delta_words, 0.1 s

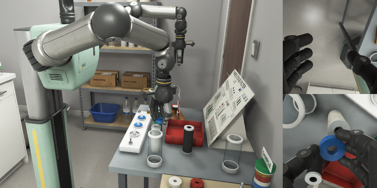R 84 420 854, -2 100 1, -43 -1 90, 35, tips 0 -23 144, 23 17 145, 0 29 147, -23 19 145. L 247 326 1502, 0 100 -1, -9 -1 -100, 52, tips 0 36 145, 23 -33 147, 0 -34 146, -23 -34 146. Base. Camera 1429, 0 34 94, 100 0 0

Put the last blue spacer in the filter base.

R left 52 away 38 tipaway 1 cw 14 tipleft 2 close 14t500511497i500500500m500484496r500498499 L right 0 open 1t500501500i500500500m500500500r500500500 B500500500
